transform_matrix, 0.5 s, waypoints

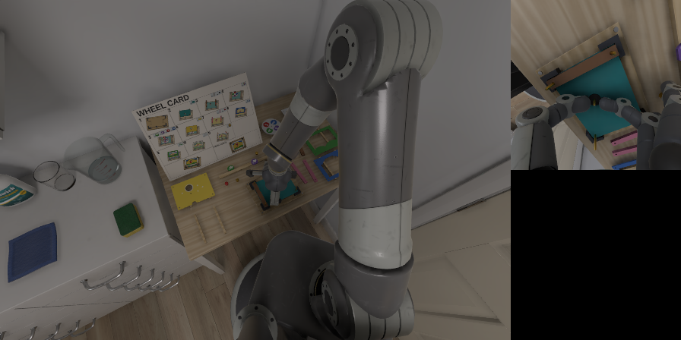R 359 235 22, 0 0 -100, 96 29 0, 12, tips 0 -21 158, 30 111 168, 0 15 161, -30 111 167. Base. Head 20 62. Camera 0 179 860, 44 16 -88, 35 -94 0
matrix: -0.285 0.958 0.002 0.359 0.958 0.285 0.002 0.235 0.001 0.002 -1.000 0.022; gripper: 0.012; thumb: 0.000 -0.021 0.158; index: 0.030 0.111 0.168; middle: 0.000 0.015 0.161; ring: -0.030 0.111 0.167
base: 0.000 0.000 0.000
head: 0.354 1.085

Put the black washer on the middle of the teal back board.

matrix: -0.285 0.959 0.002 0.360 0.959 0.285 0.001 0.235 0.001 0.002 -1.000 0.034; gripper: 0.023; thumb: 0.000 -0.025 0.158; index: 0.030 0.116 0.164; middle: 0.000 0.022 0.161; ring: -0.030 0.117 0.163
